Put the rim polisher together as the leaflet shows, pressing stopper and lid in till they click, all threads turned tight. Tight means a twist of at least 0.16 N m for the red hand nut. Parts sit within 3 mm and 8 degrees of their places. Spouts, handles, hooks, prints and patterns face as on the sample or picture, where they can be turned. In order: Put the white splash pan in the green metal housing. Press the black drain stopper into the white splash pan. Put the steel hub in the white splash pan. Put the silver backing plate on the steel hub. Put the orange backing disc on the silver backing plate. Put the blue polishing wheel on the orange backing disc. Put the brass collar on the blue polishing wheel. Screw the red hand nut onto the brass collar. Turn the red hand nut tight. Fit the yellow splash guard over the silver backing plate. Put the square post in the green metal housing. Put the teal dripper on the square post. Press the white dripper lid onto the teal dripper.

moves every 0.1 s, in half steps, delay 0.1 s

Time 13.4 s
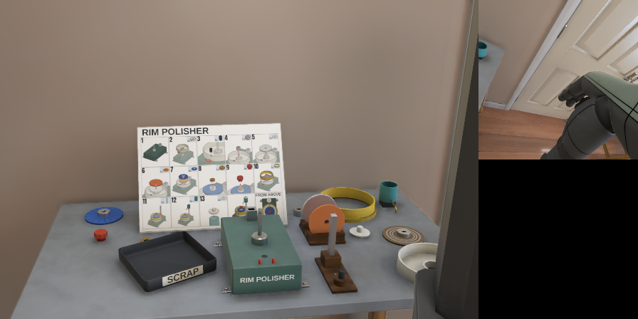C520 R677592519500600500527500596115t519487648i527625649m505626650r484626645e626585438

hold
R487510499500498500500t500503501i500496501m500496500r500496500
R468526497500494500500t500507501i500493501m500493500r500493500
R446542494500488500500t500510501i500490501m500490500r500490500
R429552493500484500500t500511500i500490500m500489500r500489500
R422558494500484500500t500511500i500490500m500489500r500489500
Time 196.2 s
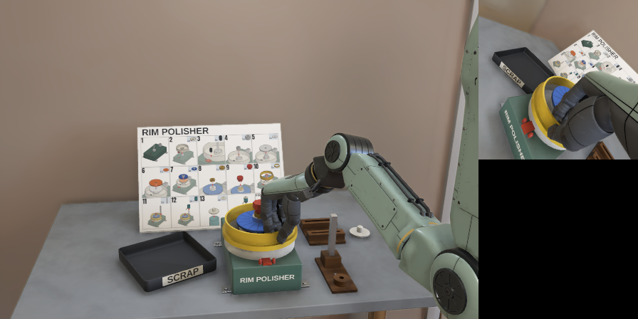C520 R521634498493599511431487571000t521546648i528568651m505563648r484565646e578597394

R500496500t500500499i500501500m500501500
R500490500t500498500i500502500m500503500r500503500
R500480500t499494500i500505499m500507500r500507500
R500458500
R500438500t499496501m500505501
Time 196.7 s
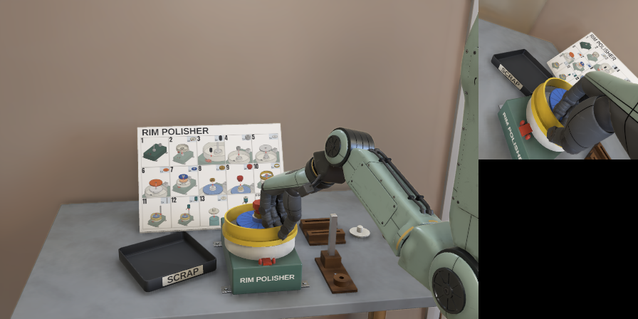C520 R521631498493599511431487571009t520542648i528572650m505568649r484570646e578597395

R500436500i499500500
R500448500i500499500
R500472500
Rm500501500
hold
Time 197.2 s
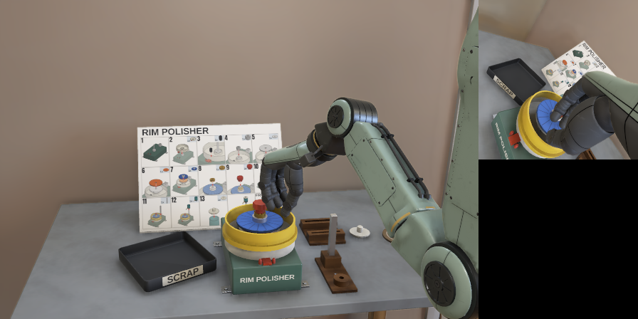C520 R521618498493599511431487571014t520540649i528573650m505572649r484573646e577597399

hold
Rt500499500i500502501
Rt499488502i498515503m501493495r500495497
Rt499469503i496534503m502479472r502479480
Rt500459500i495543499m502481454r503472455
Rt501459496i494537495m502491452r502482448
Rm501499470r501496460
Rm500499487r501502480
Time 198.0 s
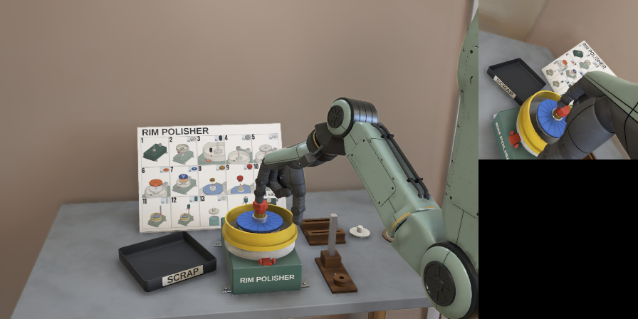C520 R521618498493599511431487571064t519501650i522616651m507552605r486545603e577597399

Rm500500494r500500492
Rr500501494
R504500502498502499500t500508502i500492502
R519502512496510498500t500511502i500489502
R537506525496518498500t500514501i500486501
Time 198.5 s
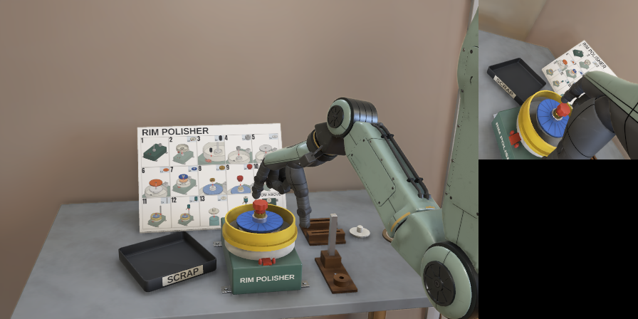C520 R521618498493599511431488571081t520488647i520623649m508553590r487548580e577597399

R555510535495524496500t499512500i499488500
R566514539493530495500t499510500i499489500
R569514543493532497500t500510500i500490500
R569512543493532497500t500510500i500489500
R570514544493532497500t500511500i500489500
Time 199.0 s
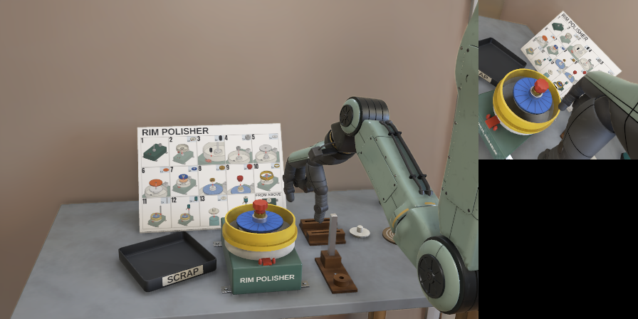C520 R536621507498600506450494586052t519507649i519603650m508553590r487548580e576597402

R567512542493530497500t500510500i500489500
R554510532494524498500t500510500i500489500
R536506522497518497500t500509500i500489500
R518504510499510497500t500510500i500495500
Rt500509500i500495500
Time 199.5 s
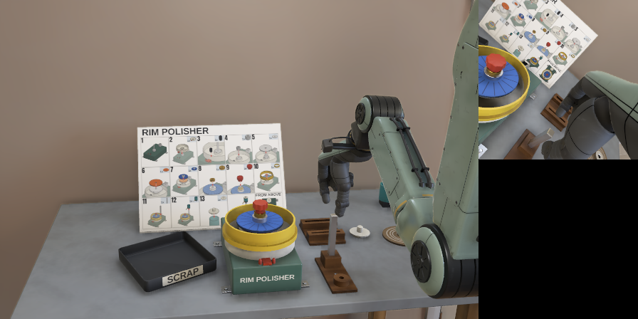C520 R552624516500600500473500596028t519522649i520587650m508553589r487548580e575597409

R500500500t501509498i502488497m500500499r500500499
Rt500499500i500497500m500499500r499500500
R500504500t500501500m500500501r500500501
R500518500t501509498i501493498m500500499r500500499
R501534498t502523494i503479494m500500496r500500496
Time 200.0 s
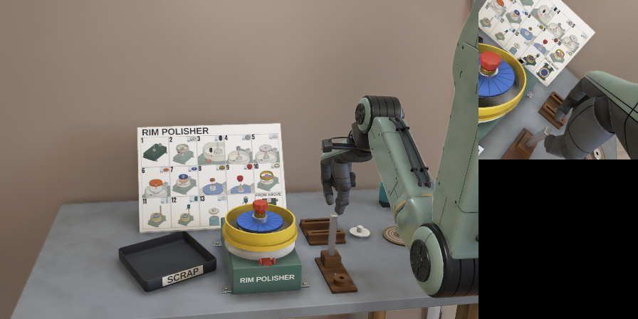C520 R553624517500600500474500597017t519530648i520580650m508552589r486548580e575597409

R501536498t500499500i500502500m500500501r500500499
R500530500t499491502m500500502r500500501
R501524498t498485504i497517504
R500514500i499507502
Rt500498500i499502500r500500501
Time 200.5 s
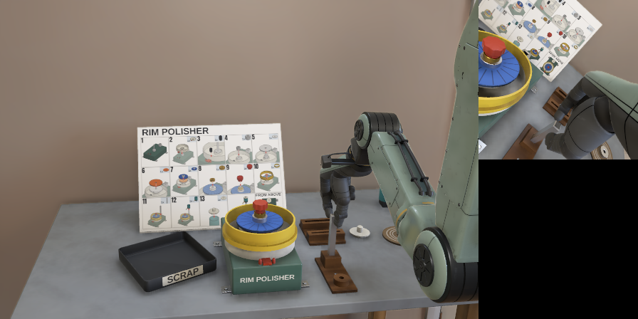C520 R553632517500600500474500597015t519532648i521580650m508552590r486548579e576597406

Ri500499500
R500500500
hold
Ri500499500
Rt500503500i500496500
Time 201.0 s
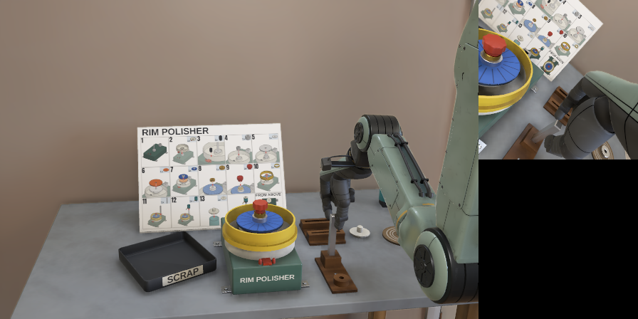C520 R553633517500600500474500597017t519531648i520581650m508552590r486548580e576597406

Rt500504500i500494500
hold
Rt500503501i501494500
Rt500503501i501494500
Rt500504500i501494500
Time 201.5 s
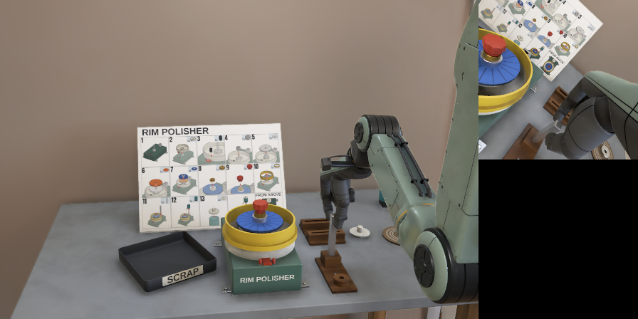C520 R553633517500600500474500597011t519534648i521575650m508552590r486548580e576597406

Rt500506500i501494500
Rt500506500i501494500
Rt500505500i501494500
Rt500504498i500495498m500500499r500500499
Rt501511496i501489495m500500497r500500497
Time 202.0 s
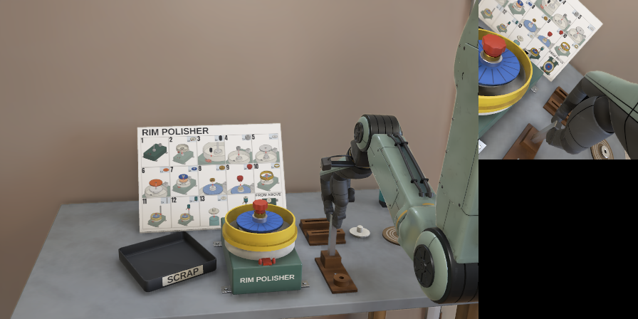C520 R553633517500600500474500597002t519539650i522569651m508552590r486548580e576597406

Rt502518494i503483493m500499496r500500496
Rt502518494i503483493m500500496
Rm500500496r500500496
Rm500500496
Rm500500496r500500497
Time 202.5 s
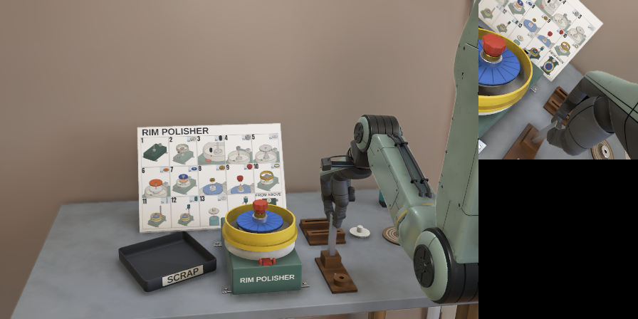C520 R553633517500600500474500597000t519541648i522567650m508552585r486548576e576597406

Rt503517495m500500496r500501497
R500494500
R500486500m500500496r500501497
R500476500
R500470500m500501497r500501497
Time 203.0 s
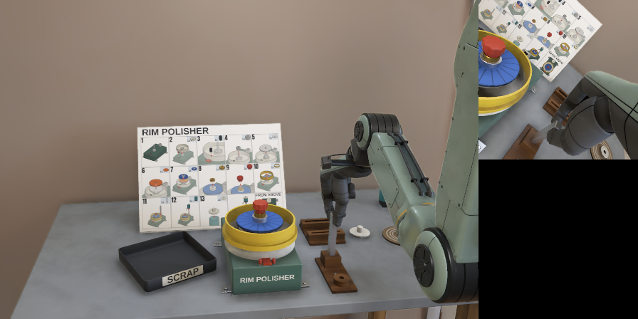C520 R553632517500600500474500597000t519541648i522567650m508553579r486549571e576597406

R497454503
R491432507
R479424519m500501499r500501499
R463428536
R445444550
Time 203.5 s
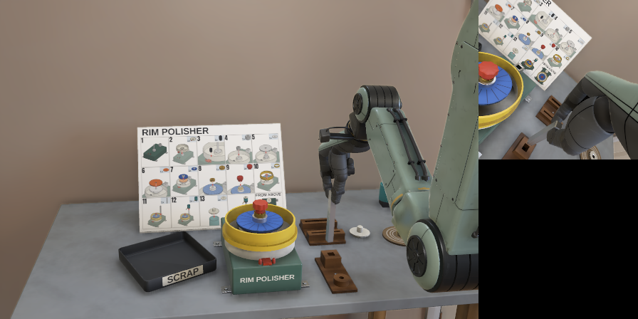C520 R550617519500600500474500597001t519541648i522567650m508554576r486551568e574596414

R434464561
R431480564
R427486562
R423488556
R419486550
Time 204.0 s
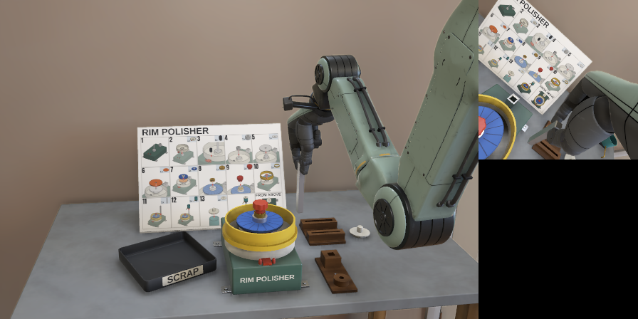C520 R533608535501600499474501597001t519541648i522567650m508554576r486551567e566590434

R413488541
R409490528
R424502515
R451518507
R475522502
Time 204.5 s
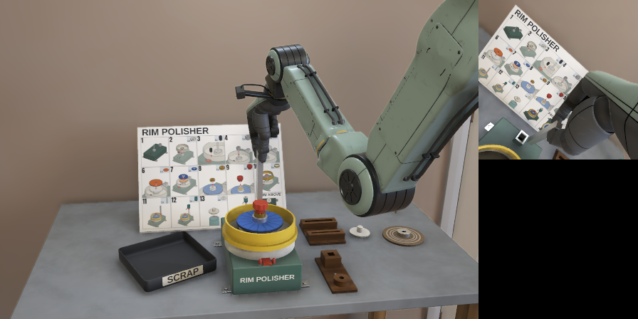C520 R510605544501600499474501597001t519541648i522567650m508554576r486551567e555583446

hold
hold
hold
R501502498502502501500
R500508500502516501500
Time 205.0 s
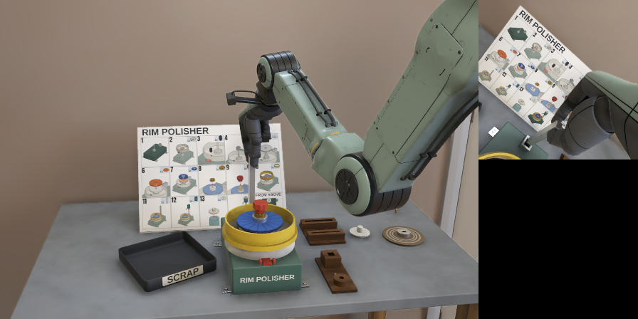C520 R507608545500600500474500597001t519541648i522567650m508554576r486551567e554583445

R500514500500528500500
R500512500500522500500
R500510500
R500508500
R502508501
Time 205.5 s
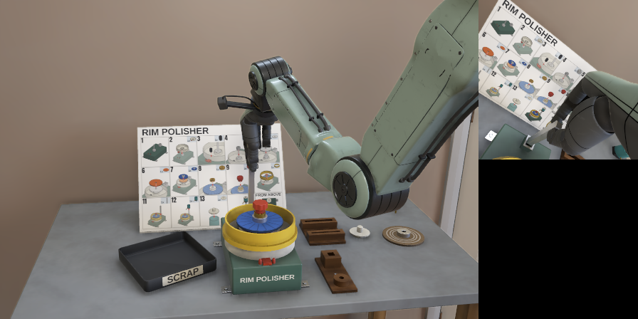C520 R506611545500600500489500599001t519541648i522567650m508554576r486551567e553584444

R500508500
R500508500
Rt504518494
hold
hold
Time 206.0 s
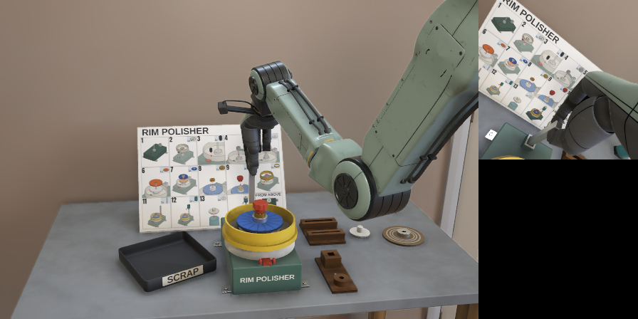C520 R507613545500600500489500599001t519541648i522567650m508554576r486551567e553584443

R500516500
R499530497
R499526497
R500514500
hold
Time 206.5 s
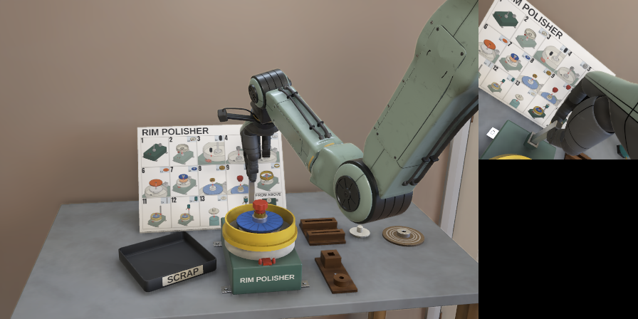C520 R506618545500600500488500599001t519541648i522567650m508554576r486551567e553585442

hold
hold
Rt502509497i501492497
R500498500t499500500i500499500
R500496500t500499500i500501500
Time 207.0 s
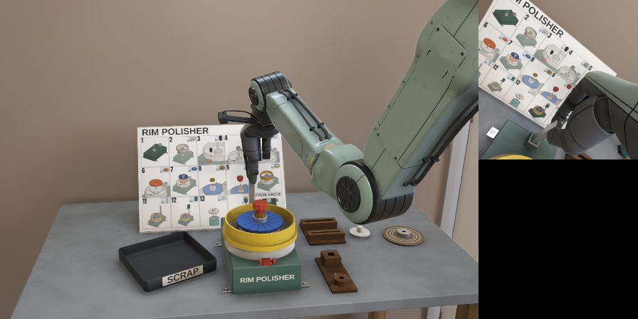C520 R507619545500600500488500599002t519541648i522568650m508554576r486551567e554585442

R500494500
R500488500t501500500i500501500
R503482499t501499500
R524474506t500495500i499505500m500500501r500500501
R548474514500502500500t500491500i498511499m500501504r500498506
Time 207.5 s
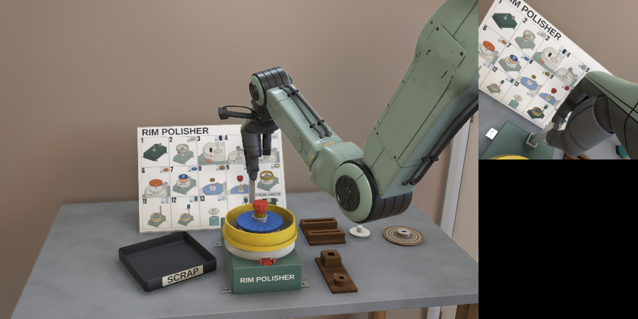C520 R507616545500600500488500599005t519538649i522570650m508554576r486551567e553585442

R569498521500504500500t500490500i498513500m500498508r500499506
R586526524500504500500t500489500i498513500m500498509r500499506
R593540527500504500500t500489500i499511500m500498507r500499506
R593542527500506500500t500489500i499511500m500500503r500499506
R589540526500506500500t500489500i500511500m500500503r500499504
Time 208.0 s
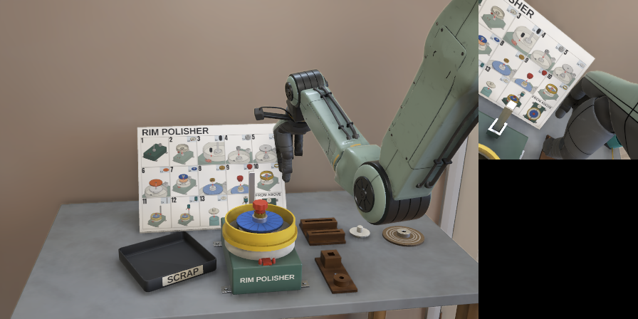C520 R529619552500600500492499600028t519523649i519587650m508552586r486549576e561586443

R589542526501504498500t500492500i500509500m500500503
R591542526501504498500t500496500r500500501
R591542526500506500500
R587544527500506500500
R579546523
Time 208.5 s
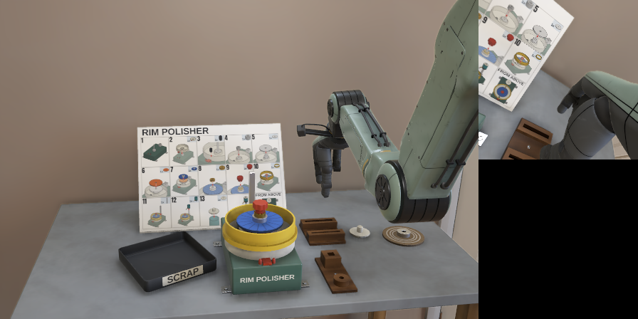C520 R554631559500600500497500600042t519514649i519598650m508552589r486549580e570586444

R558546516503504499500
R534540508
R514524502
hold
hold
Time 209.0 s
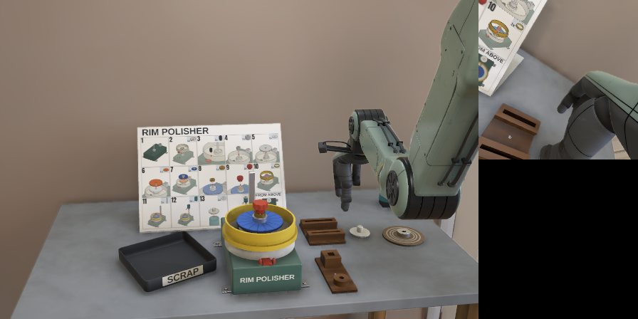C520 R566641562500600500499500600042t519514649i519598650m508552589r486549580e575586446

hold
hold
B504500500
B514500500
B528500500
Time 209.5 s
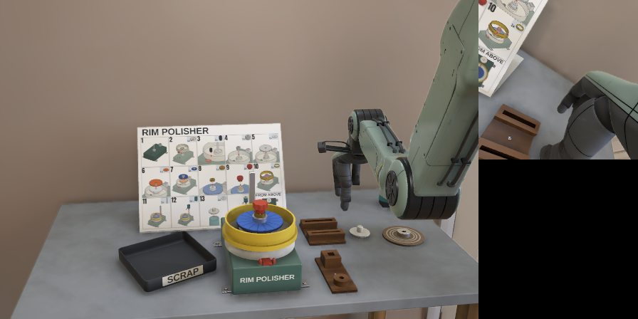C520 R565640563500600501499499600042t519514649i519598650m508552589r486549580e574586446

R495506507498500499500 B540500500
B546500499
R498504506 B547500499
B542500500
B532500500
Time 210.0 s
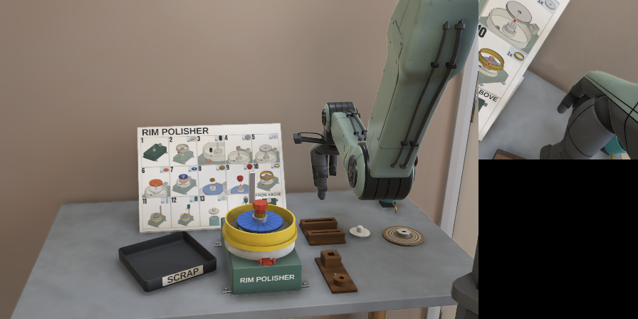C520 R552641583500600500499500600042t519514649i519598650m508552589r486549580e563586464

B518500500
hold
hold
hold
hold
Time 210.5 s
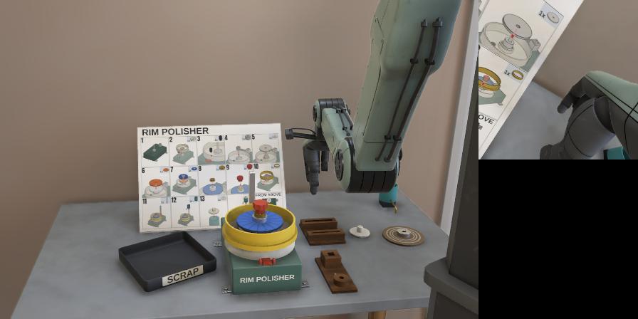C520 R549641588500600500499500600042t519514649i519598650m508552589r486549580e558586472

hold
R522500510
R549496513500502500500
R571492518500504500500
R584492523500506500500
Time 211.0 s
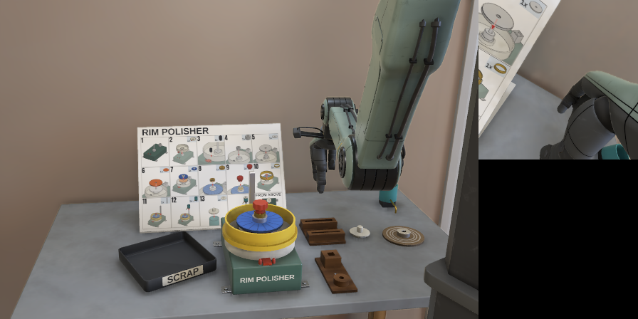C520 R556640590500600500500500600042t519514649i519598650m508552589r486549580e559585473

R588494527500506500500
R588494527500504500500
R587492525500504500500
R590492524500506500500
R590492524
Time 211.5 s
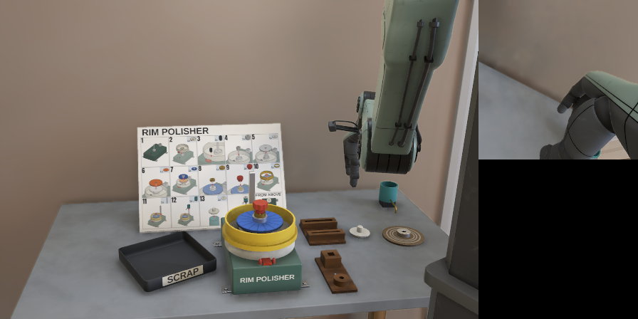C520 R580639597500600500505500600042t519514649i519598650m508552589r486549580e568580481

R587492525501504498500
R587498527501506498500
R583506525500506500500
R565514517
R539522510501502498500
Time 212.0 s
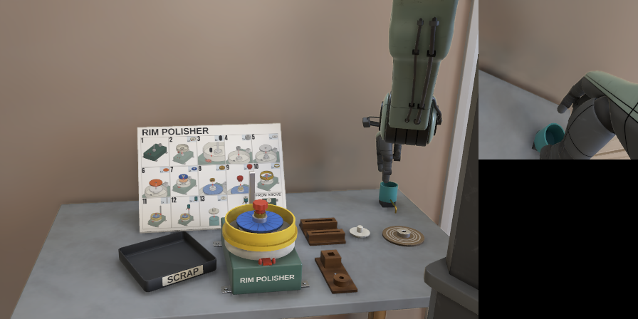C520 R604639604500600499509501600042t519514649i519598650m508552589r486549580e580569492

R515516505
hold
hold
hold
hold
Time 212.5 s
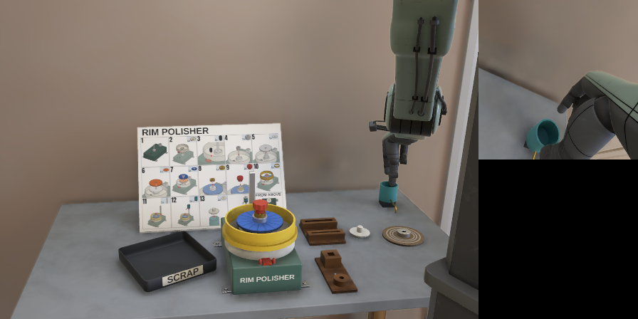C520 R607641605500600500510500600042t519514649i519598650m508552589r486549580e583565495

R502520496
R502536494502500501500
R502538496
R500530500
R500522500
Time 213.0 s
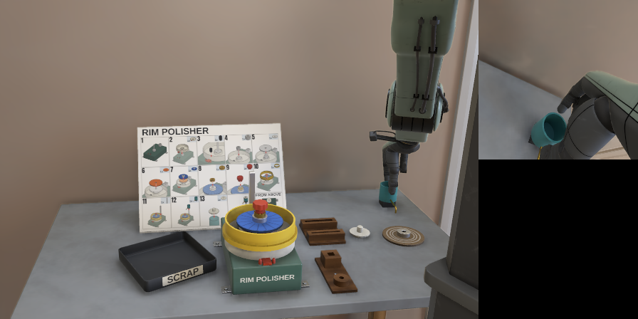C520 R608648605500600500510500600042t519514649i519598650m508552589r486549580e584564496

R500514500500500500500
hold
hold
hold
hold
Rt500505500i500497500
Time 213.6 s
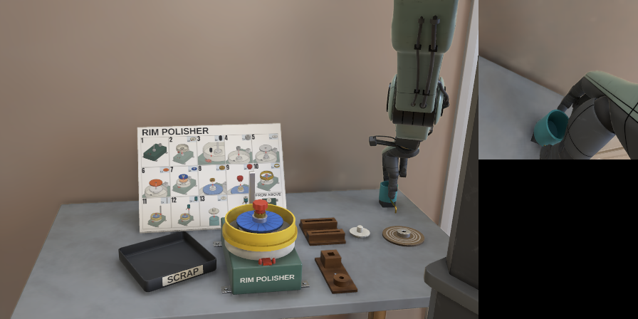C520 R608651605500600500510500600042t519514649i519598650m508552589r486549580e585561498

Rt500507500i500495500
Ri500495500
Rt500504500i500495500
Rt500504500i500495500
Ri500495500
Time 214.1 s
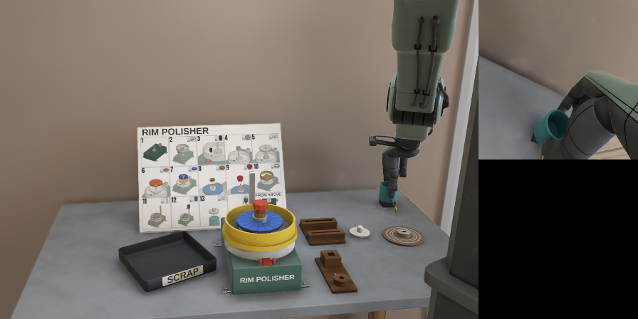C520 R608651605500600500510500600032t519521649i519592650m508552589r486549580e585561498

Rt500504500i500495500
Rt501499500i500499500
Rt501508499i501492499m500500499r500500499
Rt501517497i502483497m500500496r500500496
Rt502524495i503477495
Rm500500496r500500496
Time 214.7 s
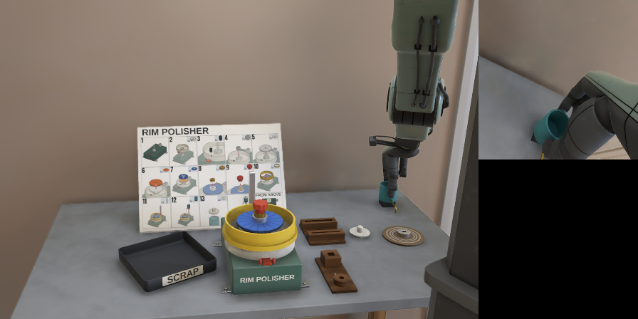C520 R608651605500600500510500600027t519524649i520588650m508552588r486549578e585561498

Rt502524494i503477494m500500496r500500497
Rm500500496r500500497
Rt502524495m500500496r500501497
Ri504476494m500500496r500501497
hold
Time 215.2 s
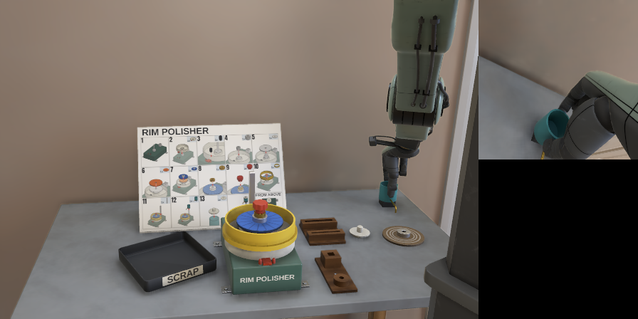C520 R608651605500600500510500600026t519525648i519587650m508553581r486549573e585561498

R496490498m500500497r500501497
R489476495
R484466491m500501498r500501497
R474464484
R462464477
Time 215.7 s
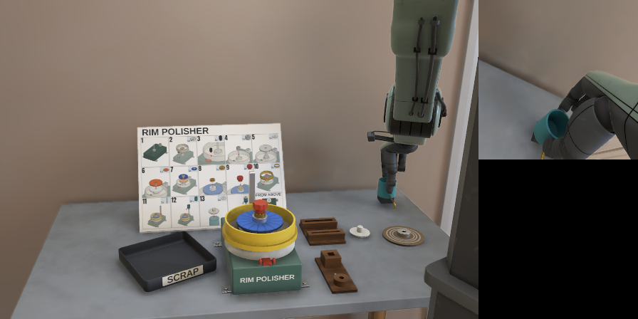C520 R606646604500600500510500600026t519524649i520587650m508553577r486551569e582567494

R454468471
R445466470500498500500
R433462462
R425460457
R422460453497498501500
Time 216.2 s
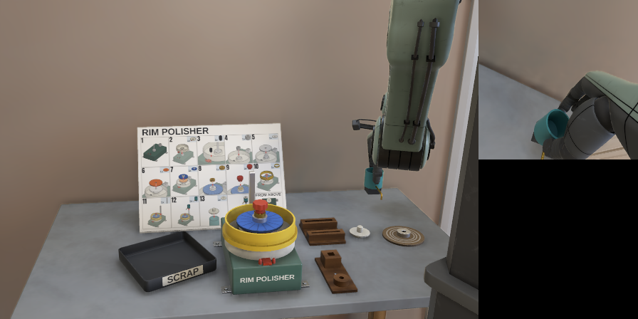C520 R592636596500600501509499600027t519525649i520587650m508554577r486551568e574579481

R420458454
R420458454
R421458455
R419458456497496501500
R419458456
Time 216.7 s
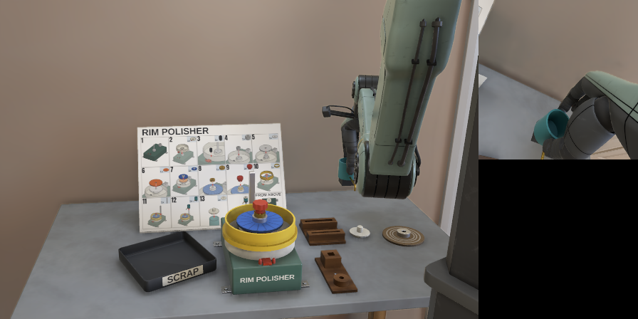C520 R571624582500600501509499600027t519525649i520587650m508554577r486551568e564587468

R420458454
R420458454
R419456456499498502500
R419458456
R420458454498498499500
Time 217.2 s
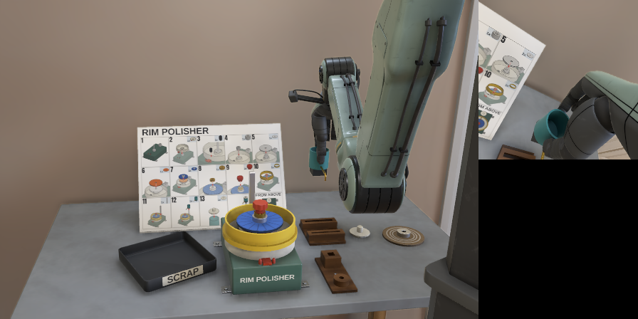C520 R549612569500600501507499600027t519525649i520587650m508554577r486551568e557591460

R420458454
R419458456497498501500
R419458456
R419458456
R418464453500496500500
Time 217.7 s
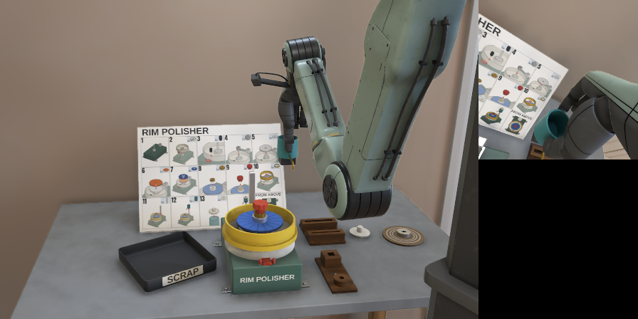C520 R527601557500600501506499600027t519525649i520587650m508554576r486551568e550591457

R416478453
R428498460497498501500
R452522475
R479530489
R493518497
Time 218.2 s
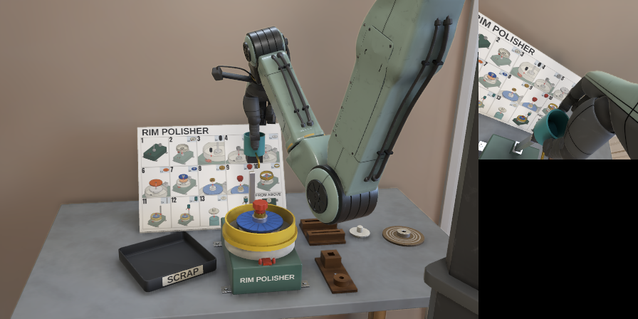C520 R508597545500600500504500600027t519525649i520587650m508554576r486551568e544592454

hold
R500498500
hold
R500502500
R503508499500498500500
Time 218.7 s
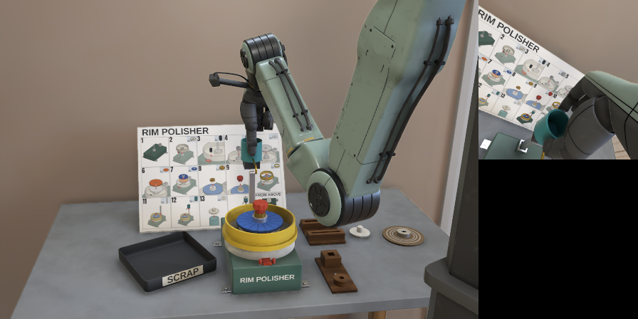C520 R507600545500600500504500600027t519525649i520587650m508554576r486551568e544592453

R503512497500496500500
R502512496
R501510498
R500508500
R499508502
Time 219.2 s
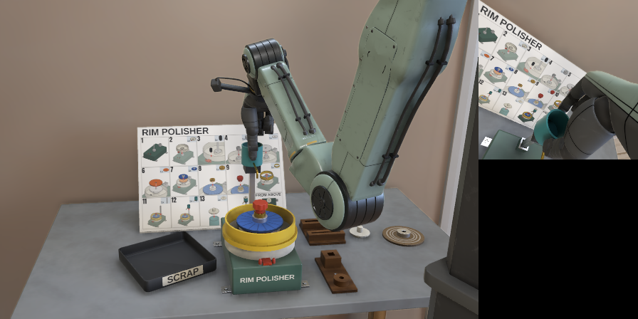C520 R507602544500600500502500600027t519525649i520587650m508554576r486551568e545593451

R500510500
R500508500
hold
hold
R500506500
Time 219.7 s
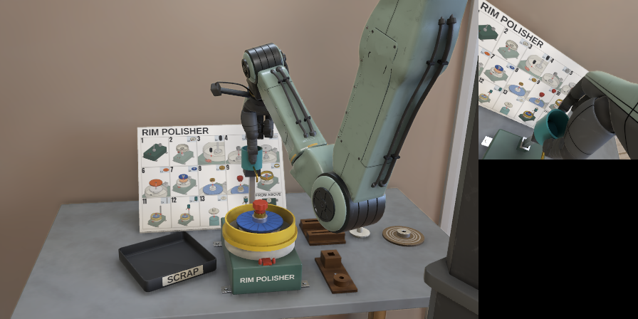C520 R507604545500600500502500600027t519525649i520587650m508554576r486551568e546593450

R500514500500502500500
R501514498
R501510498
hold
hold
